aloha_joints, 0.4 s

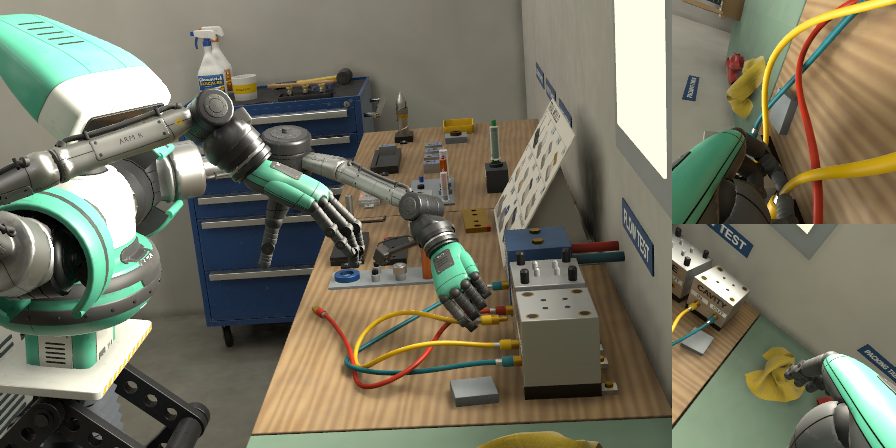R joints 8 116 27 124 101 -69 46, 437 -263 1142, 0 0 -100, 100 0 0, 96, tips 15 -12 123, 21 106 124, 4 106 125, -13 107 122, -28 104 102. L joints 98 35 -103 78 115 -34 -75, 645 58 900, 52 -4 -85, 6 100 0, 0, tips 18 -36 106, 19 -55 108, 7 -45 62, -10 -43 55, -22 -42 51. Torso joints 230. Base. Camera 646 -1456 1537, -14 95 -28, 99 11 -10
[1.717, 0.609, -1.789, 1.360, 1.998, -0.591, -1.306, 0.00, 0.018, -0.036, 0.106, 0.019, -0.055, 0.108, 0.007, -0.045, 0.062, -0.010, -0.043, 0.055, -0.022, -0.042, 0.051, 0.148, 2.023, 0.475, 2.162, 1.764, -1.200, 0.798, 1.00, 0.015, -0.012, 0.123, 0.021, 0.106, 0.124, 0.004, 0.106, 0.125, -0.013, 0.107, 0.122, -0.028, 0.104, 0.102, 0.230, 0.000, 0.000, 0.000]

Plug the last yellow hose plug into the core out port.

[1.683, 0.586, -1.761, 1.305, 2.024, -0.614, -1.365, 0.00, 0.019, -0.045, 0.102, 0.021, -0.046, 0.103, 0.007, -0.045, 0.063, -0.010, -0.043, 0.055, -0.022, -0.042, 0.050, 0.148, 2.023, 0.475, 2.162, 1.764, -1.200, 0.798, 1.00, 0.015, -0.012, 0.123, 0.021, 0.106, 0.124, 0.004, 0.106, 0.125, -0.013, 0.107, 0.122, -0.028, 0.104, 0.102, 0.230, 0.000, 0.000, 0.000]
